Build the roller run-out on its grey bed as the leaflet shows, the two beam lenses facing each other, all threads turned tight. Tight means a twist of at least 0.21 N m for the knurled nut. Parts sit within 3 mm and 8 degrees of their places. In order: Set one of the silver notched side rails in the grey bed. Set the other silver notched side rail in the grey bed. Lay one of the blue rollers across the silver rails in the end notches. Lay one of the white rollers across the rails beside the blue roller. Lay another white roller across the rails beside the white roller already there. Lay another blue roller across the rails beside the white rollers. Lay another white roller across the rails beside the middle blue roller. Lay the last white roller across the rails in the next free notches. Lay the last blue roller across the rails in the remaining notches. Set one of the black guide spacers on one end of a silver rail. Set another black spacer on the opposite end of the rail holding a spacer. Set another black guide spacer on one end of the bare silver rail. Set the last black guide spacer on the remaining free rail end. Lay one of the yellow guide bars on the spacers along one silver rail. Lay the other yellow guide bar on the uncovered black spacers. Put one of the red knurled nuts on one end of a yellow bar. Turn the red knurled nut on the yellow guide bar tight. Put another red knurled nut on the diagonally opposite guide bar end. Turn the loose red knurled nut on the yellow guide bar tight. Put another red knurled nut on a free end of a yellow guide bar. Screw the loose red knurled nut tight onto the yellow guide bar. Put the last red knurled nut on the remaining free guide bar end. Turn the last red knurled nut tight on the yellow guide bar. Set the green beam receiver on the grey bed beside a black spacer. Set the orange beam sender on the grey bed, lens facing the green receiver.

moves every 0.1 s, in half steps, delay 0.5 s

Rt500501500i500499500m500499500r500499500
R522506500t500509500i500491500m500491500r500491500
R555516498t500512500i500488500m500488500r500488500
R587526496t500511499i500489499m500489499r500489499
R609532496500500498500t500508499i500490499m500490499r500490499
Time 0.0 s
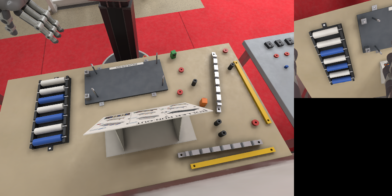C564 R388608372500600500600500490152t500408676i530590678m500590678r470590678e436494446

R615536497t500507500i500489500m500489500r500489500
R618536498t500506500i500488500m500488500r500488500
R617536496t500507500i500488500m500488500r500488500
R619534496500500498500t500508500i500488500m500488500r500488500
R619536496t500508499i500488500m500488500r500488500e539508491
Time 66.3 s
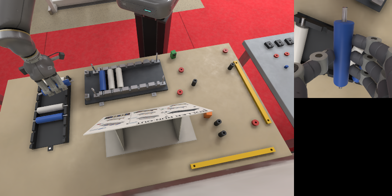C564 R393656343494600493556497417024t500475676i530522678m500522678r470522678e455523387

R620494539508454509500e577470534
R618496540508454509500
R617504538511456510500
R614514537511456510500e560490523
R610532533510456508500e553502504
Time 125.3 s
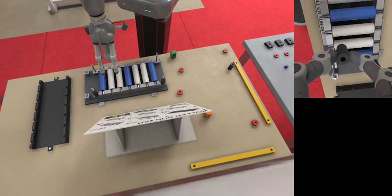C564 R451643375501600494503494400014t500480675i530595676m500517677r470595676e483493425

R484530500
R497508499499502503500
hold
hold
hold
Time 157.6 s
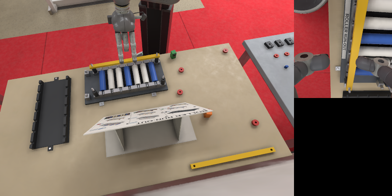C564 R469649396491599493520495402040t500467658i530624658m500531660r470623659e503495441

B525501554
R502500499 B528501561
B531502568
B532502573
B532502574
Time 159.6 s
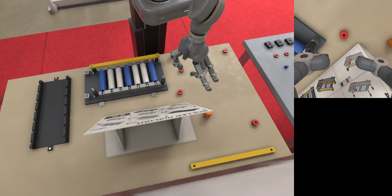C564 R540649353497599489578495438040t500467658i530624658m500531660r470623659e537495409

R533504483496528501500t500499500m500502500 B500500500
R570510466492556499500t500494505m500510509
R592514456488570498500t500489514m500515517
R594514451484574497500t500488515
R591512447483578494500
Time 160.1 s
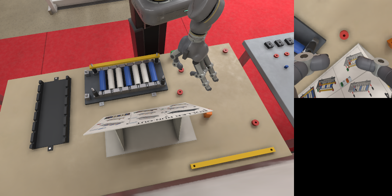C564 R540649353497599489578495438040t500467658i530624658m500531660r470623659e537495410

R590514443481578494500t500496505
R587516434479576493500t500496502e616586531
R580516427478574491500t500500499e607596526
R566516419477574488500t500501499
R554516410475574488500
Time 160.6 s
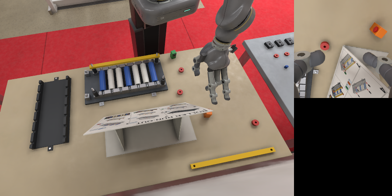C564 R560652342490598483532486406067t500456671i530624658m500546676r470623659e558503412

R540518402475574488500
R527518397473574485500
R511516394470572482500
R499514392468570481500
R488514393468570481500
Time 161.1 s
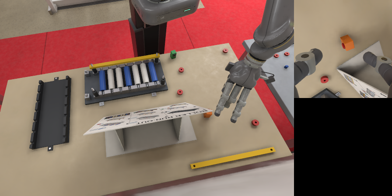C564 R582656322481595474459468414071t500452675i530624658m500546677r470623659e589528418

R480516393466570481500
R476518393465568478500
R474520399465566478500
R476526419470556482500
R482532446476542484500
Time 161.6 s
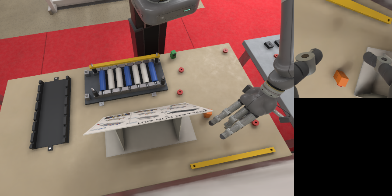C564 R587660293473590466411463472071t500452675i530624658m500546677r470623659e602558410

R488520473484522491500
R492504491
hold
hold
R498500499500500500500
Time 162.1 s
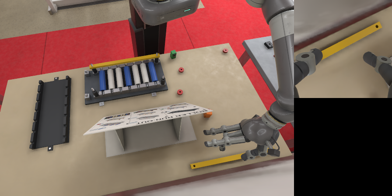C564 R582667268465585459409481537071t500452675i530624658m500546677r470623659e600584393

hold
R497508497
R497526495
R499540496e495532496
R499544496
R499540497
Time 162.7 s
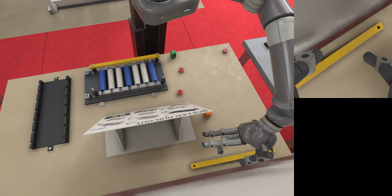C564 R581669266465584457411485544071t500452675i530624658m500546677r470623659e599589391

R500536500
R498528508
R496512518
R496500526
R494500532
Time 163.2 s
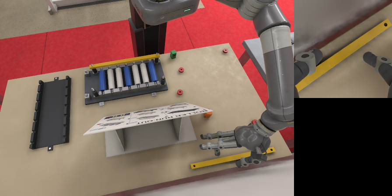C564 R581678265465583458411485544071t500452675i530624658m500546677r470623659e598594390

R495500530
R495500530
R495500530
R495500530
R493500529
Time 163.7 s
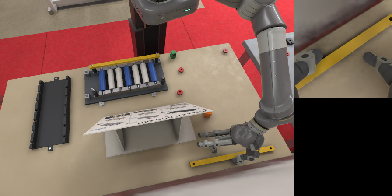C564 R580682269465584457411486543071t500452675i530624658m500546677r470623659e599596392

R493500529
R496500518
R499496502
R500488494
R499476496
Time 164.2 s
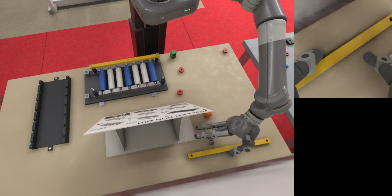C564 R578682277465583457411485543071t500452675i530624658m500546677r470623659e602594400

R501464498
R500454500
R500462500
R500482500
hold
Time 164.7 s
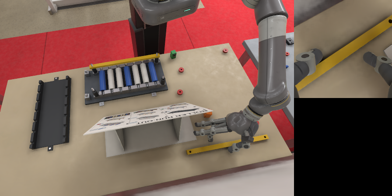C564 R578680279465584457411485543070t500452675i530624658m500546677r470623659e604592403

hold
hold
R501488498506518483500t500506492m500491487r500502498e492482479
R505476497510538463500t500511486m500488483
R514478496514546458500t500511485m500489486
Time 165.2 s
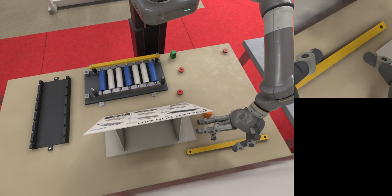C564 R578672280465584457411485543070t500452675i530624658m500546677r470623659e604586404

R523488499517548459500t500509489m500490494
R528500499521550461500m500492498
R526508498524550464500t500503498
R522514497528552467500t500502501m500497500
R520518498529552469500t500498504m500499500
R511522497528548473500t500504501r500504497
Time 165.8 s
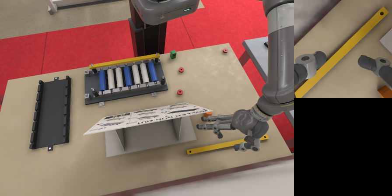C564 R580669279475592470422500563048t500462663i530624657m500534662r470622659e601580396

R505522497526540479500
R503514499516524488500r500502498
R500506500506508496500
hold
hold
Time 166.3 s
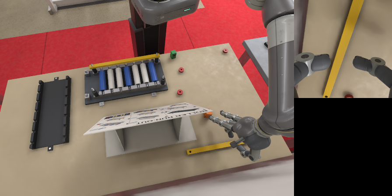C564 R587671280499600498462501593034t500468658i530624657m500526660r470622659e589576376

R500530500e501522503
R501560503e500540500
R501566503e497540495
R500552500e495530496
R497530501e497516497
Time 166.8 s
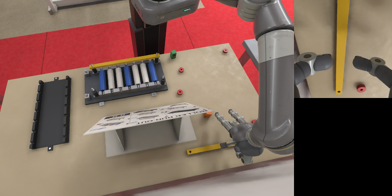C564 R588675280509599510481492598031t500472658i530624657m500526660r470625657e583579368

R500510500e500508500
hold
hold
Rt500502501m500496500
Rt500503501m500495500
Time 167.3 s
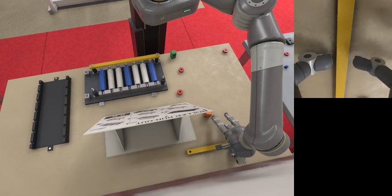C564 R588687280509599510481492598031t500472658i530624657m500526660r470625657e582587367

R499504502m500495500
R499506502t500503500m500495500
Rt500503500m500495500
R499506502t500503500m500495500
Rt500503501m500495500
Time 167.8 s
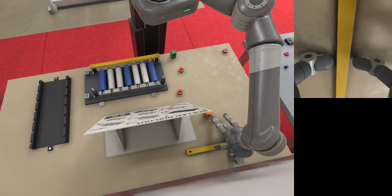C564 R588688280509599510481492598028t500473658i530624657m500524660r470625657e582588367

Rt500501500m500496498r500499501
R499504502t500506497i500497502m500488493r500494505
R499502502t500511494i500493506m500481488r500493506
R499500502t500512493i500493506m500479487r500493506
R499490502t500514494i500492506m500478488r500492506
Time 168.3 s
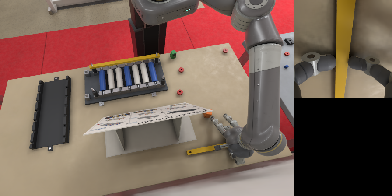C564 R588688280510599509481493598017t500477657i530624657m500517660r470625657e582588367

R497464503i500492506r500492506
R491432503i500492506r500492506
R482404505i500492505r500492505
R474386508i500493505m500478487r500492505
R470380509
R467380510t500513493i500496502r500494503e497428516
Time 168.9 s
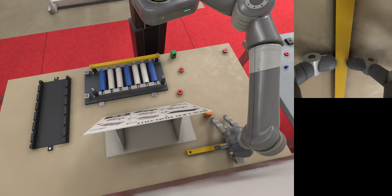C564 R588688280509599510481492598014t500478656i530617664m500515659r470616664e582587367

R463380509i500501499e491430514
R461380510r500496502e486428512
R456382513i500498501r500495502
R449386515
R437394519
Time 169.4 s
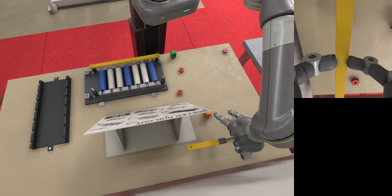C564 R583662282510599509481493598013t500479657i530606671m500515659r470605672e584569371

R421408523i500497501r500498501
R402434529500500500500
R390460536i500497501
R386482541500500500500i500496502
R385494545499500502500e479468506
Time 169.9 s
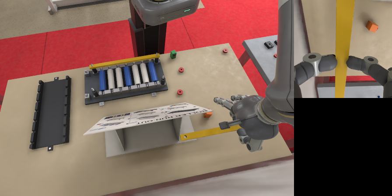C564 R571630285510599509481493598013t500479657i530603673m500515659r470597675e580548376

R385504549i500496502
R387512552
R390526555499500502500
R397536557
R406548562
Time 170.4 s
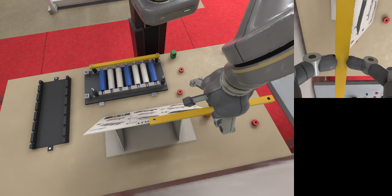C564 R545614294511599508481494598013t500479657i530599675m500515659r470595676e572532380

R412558564
R418566564
R423572563499500502500
R428576565
R430576566
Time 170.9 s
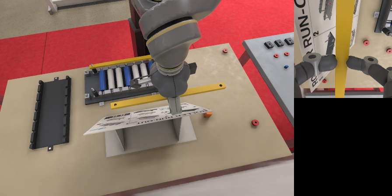C564 R514620309510599507481495598013t500479657i530595676m500515659r470595676e566525380

R433578564499500502500
R438578562e463532452
R447568554e466532457
R461552542e469524467
R479528525e483514482
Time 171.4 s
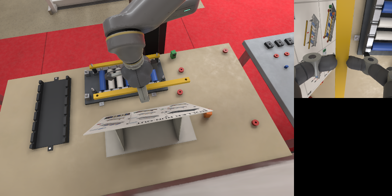C564 R492639327510599507481495598013t500479657i530595676m500515659r470595676e559527372

R493508508e497506495
Re502502501
hold
hold
hold
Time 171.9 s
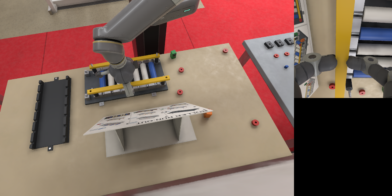C564 R476659342510599507481495598013t500479657i530595676m500515659r470595676e548534360

R497500516
R493504529
R493508529
R496512520
R499514510
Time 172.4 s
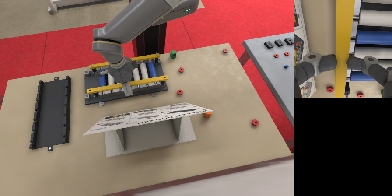C564 R475660344510599507481495598013t500479657i530595676m500515659r470595676e547535359

R499512504
R500506500
R504502501
R506502502
R504504501
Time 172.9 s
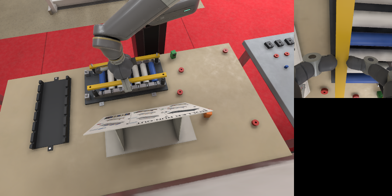C564 R474662349510599507481495598013t500479657i530595676m500515659r470595676e546534359

hold
R500502500
R499502497
R497502497500498500500
hold
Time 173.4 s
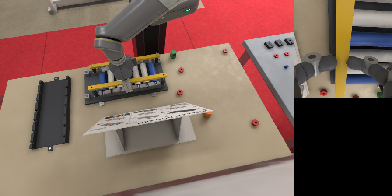C564 R475663350509599507481495598013t500479657i530595676m500515659r470595676e546535358

R498500499500502500500
R499500502
R499502504500502500500
R499502502
R501502498500498500500
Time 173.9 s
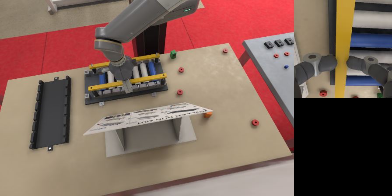C564 R474664349510599507480495598013t500479657i530595676m500515659r470595676e546536357

hold
hold
hold
R500512500
R500524500
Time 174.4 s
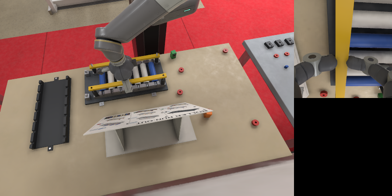C564 R474665350510599507481495598013t500479657i530595676m500515659r470595676e546536357

R500524500
R500518500
R500510500
hold
hold
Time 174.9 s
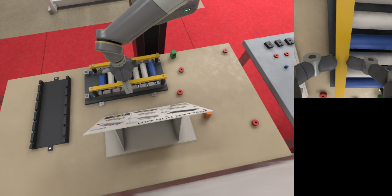C564 R474667350509599507480495598013t500479657i530595676m500515659r470595676e545537357

R500502500t500510495m500483492
Rt500504498m500494497
R500504500t500499500m500500501
Rt500498500m500501500
Rt500497500m500502500
R500500500t500496500m500503499
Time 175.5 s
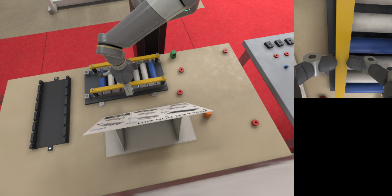C564 R474670349510599507480495598013t500479657i530595676m500515659r470595676e545540355

R500496500t500488501i500514492m500514499r500514492
R500486500t500489502i500520488m500513500r500519489
R502460501498490499500t500494501i500520487r500520488
R511434504496476499500i500515489m500503500r500517488
R541424509494458498500i500511492r500511491
R573428513492442498500r500507494e543418594
